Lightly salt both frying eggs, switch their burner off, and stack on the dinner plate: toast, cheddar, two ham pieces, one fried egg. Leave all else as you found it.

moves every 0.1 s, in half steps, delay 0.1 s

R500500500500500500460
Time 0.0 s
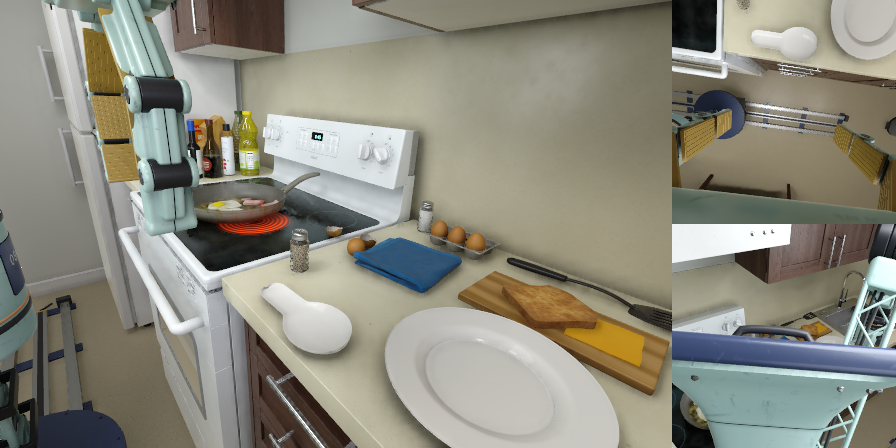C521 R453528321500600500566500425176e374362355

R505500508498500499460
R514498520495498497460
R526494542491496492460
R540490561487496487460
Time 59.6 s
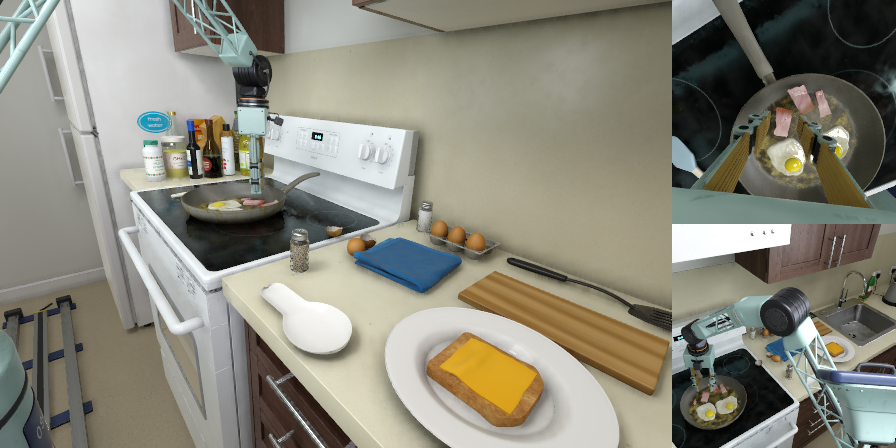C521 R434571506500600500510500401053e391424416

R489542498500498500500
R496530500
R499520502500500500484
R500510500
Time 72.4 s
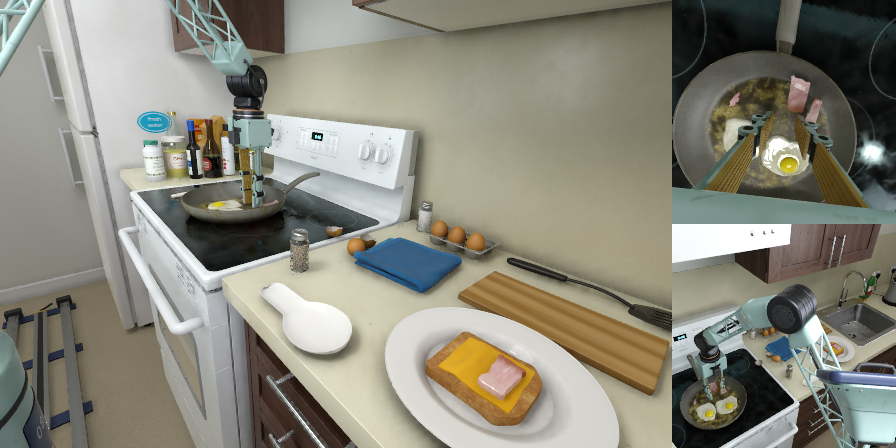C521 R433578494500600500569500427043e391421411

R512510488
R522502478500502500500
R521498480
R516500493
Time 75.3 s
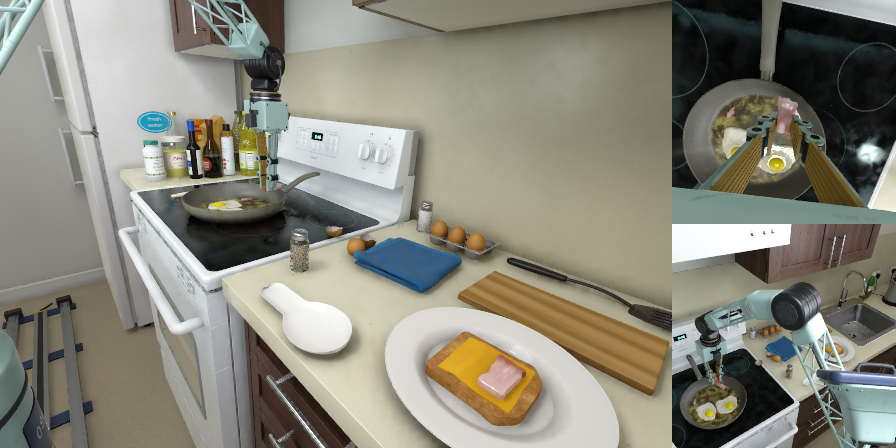C521 R446565496500600500568500427025e395420408

hold
R502494492
R509486482
R515476467
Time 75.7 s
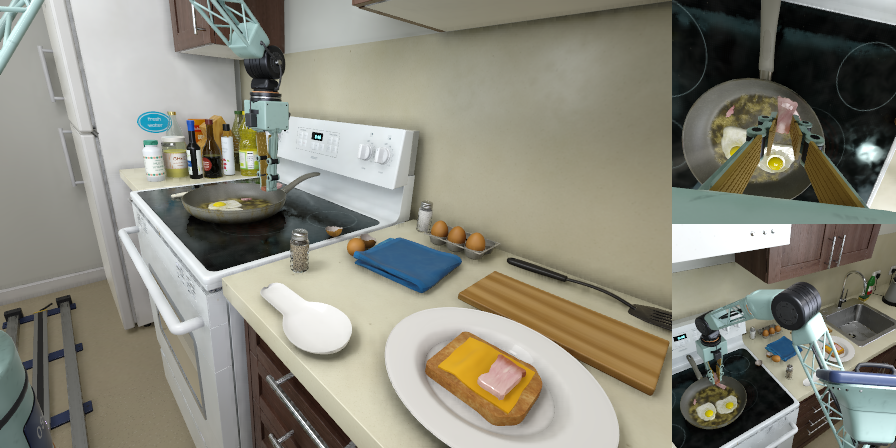C521 R446565495500600500568500427025e395420408

R521470457
R529462440
R539458428
R542460418
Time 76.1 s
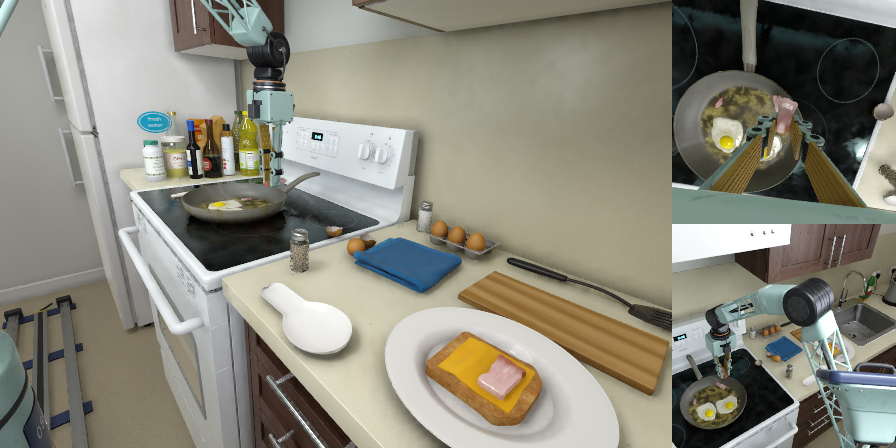C521 R452557484500600501568501427025e395416399

R544466415
R549474411
R553482408
R555490409
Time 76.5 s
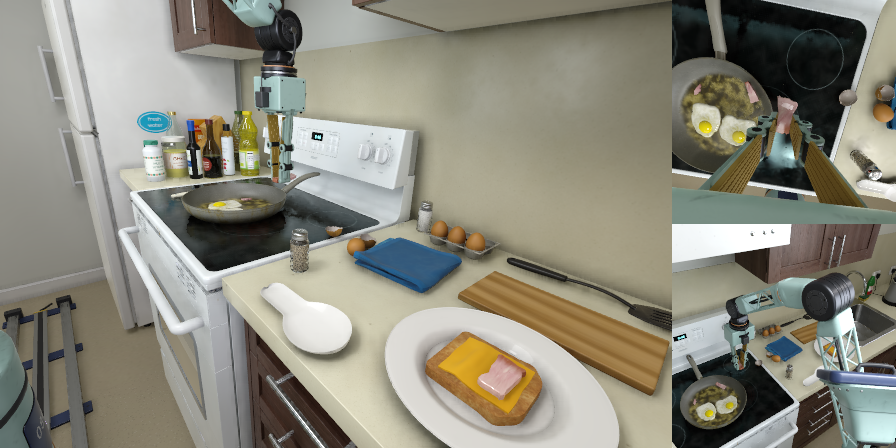C521 R462550465499600502568502427025e395410386

R555492409497502498500
R556496410
R556500410
R557502408
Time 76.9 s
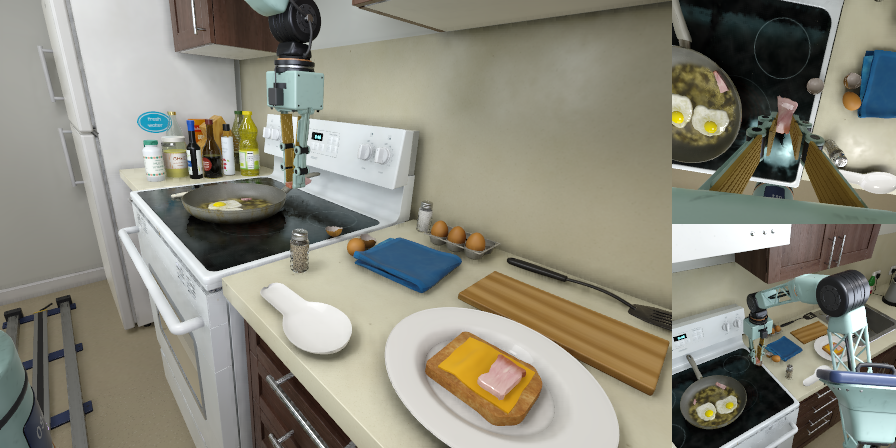C521 R474549445499600502568502426025e398407375

R557500408
R559500409
R558502411
R558502411
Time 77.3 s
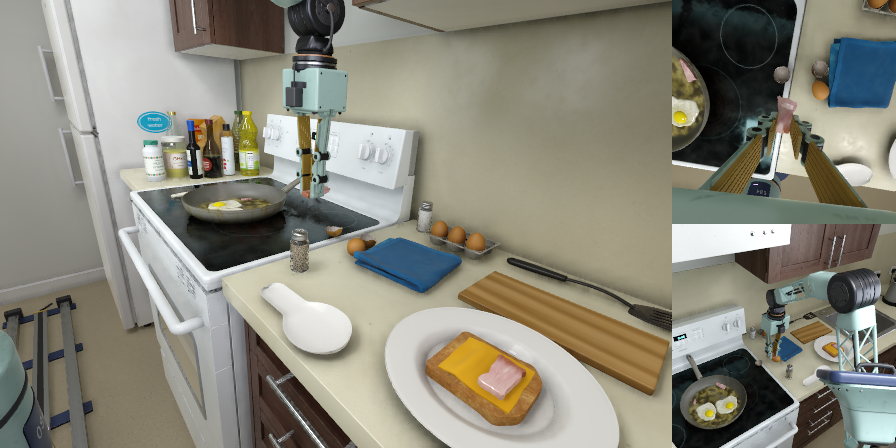C521 R487549425499600502568502426025e402406367

R557502408
R557502408496502500500
R558502411
R558502411
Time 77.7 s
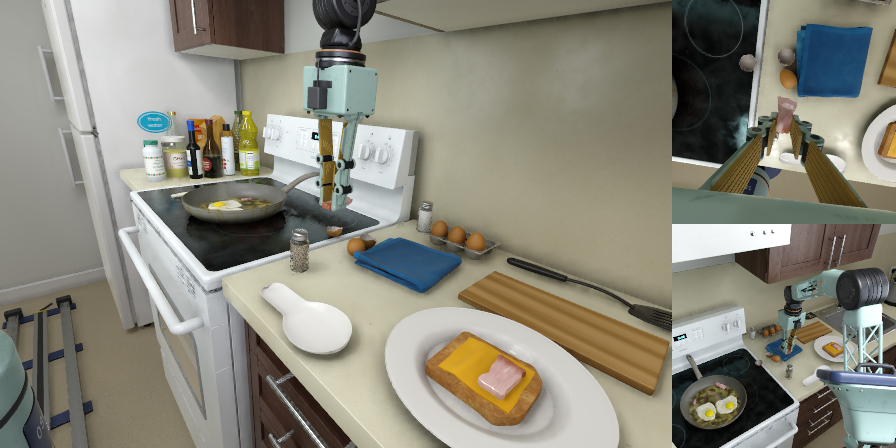C521 R499549405499600502567502426025e407407359

R559500409
R559502409
R558504411
R558506411496502495500
